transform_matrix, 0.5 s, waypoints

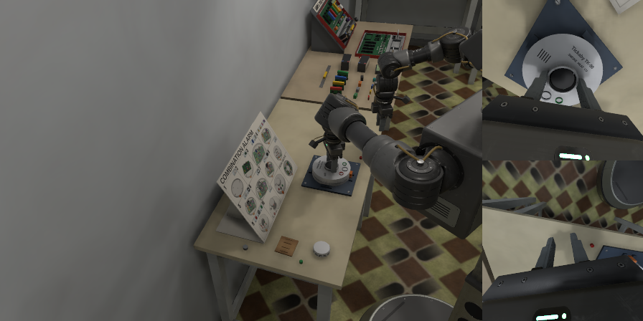R 574 -297 107, 0 0 -100, -82 58 0, 30. L 575 -11 61, 0 0 -100, 86 -51 0, 57. Base. Camera -306 984 1227, 64 -41 -65, -60 -79 -9
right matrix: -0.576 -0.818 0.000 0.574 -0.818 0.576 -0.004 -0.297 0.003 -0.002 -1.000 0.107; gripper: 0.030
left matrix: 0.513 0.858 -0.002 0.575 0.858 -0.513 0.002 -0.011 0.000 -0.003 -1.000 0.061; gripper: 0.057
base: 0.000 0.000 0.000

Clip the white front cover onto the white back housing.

right matrix: -0.586 -0.810 0.008 0.574 -0.810 0.586 0.000 -0.297 -0.004 -0.007 -1.000 0.107
left matrix: 0.513 0.858 -0.002 0.575 0.858 -0.513 0.001 -0.011 0.000 -0.002 -1.000 0.054; gripper: 0.048
base: 0.000 0.000 -0.001
